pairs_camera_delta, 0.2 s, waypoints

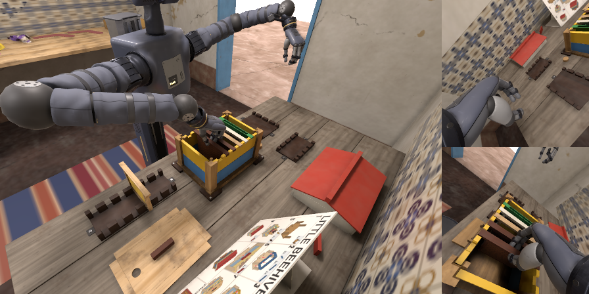R -38 -24 741, -3 71 70, 73 -47 50, 12, tips 15 33 124, 24 60 125, 6 60 125, -10 43 56, -22 42 51. L 331 -422 983, -4 74 67, -47 -60 64, 21, tips 15 -29 124, 23 -65 125, 7 -65 125, -10 -40 66, -21 -39 59. Base. Camera 635, 4 -74 -67

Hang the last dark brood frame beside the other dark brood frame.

R: position x=+0 y=+0 z=+0 rotation rx=-0.1 ry=-0.1 rz=+0.1 grip=+10 thumb thumb_x=+0 thumb_y=-4 thumb_z=+0 index index_x=-1 index_y=+4 index_z=-1 middle middle_x=+0 middle_y=+4 middle_z=+0 ring ring_x=+0 ring_y=+0 ring_z=+0 little little_x=+0 little_y=+0 little_z=+0 | L: position x=+0 y=+0 z=+0 thumb thumb_x=+0 thumb_y=+0 thumb_z=+0 index index_x=+0 index_y=+0 index_z=+0 middle middle_x=+0 middle_y=+0 middle_z=+0 ring ring_x=+0 ring_y=+0 ring_z=+0 little little_x=+0 little_y=+0 little_z=+0 | base forward=+0 left=+0 turn_left=+0.1
